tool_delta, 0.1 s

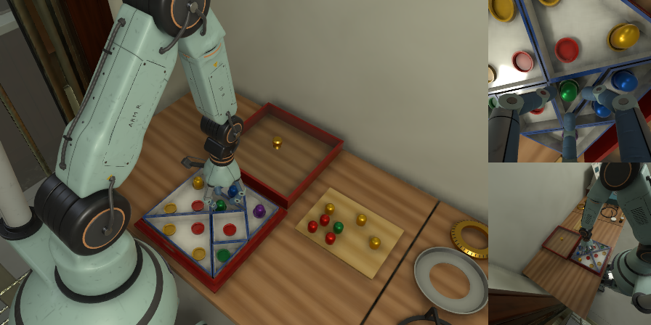R -70 861 636, -6 100 -7, 64 9 77, 40, tips 0 -28 147, 23 14 147, -25 14 147. Base. Camera 920, -1 75 66, 100 1 0

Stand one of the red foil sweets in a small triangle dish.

R478535479499500500504t500498500i503501500m498501500 B500500500
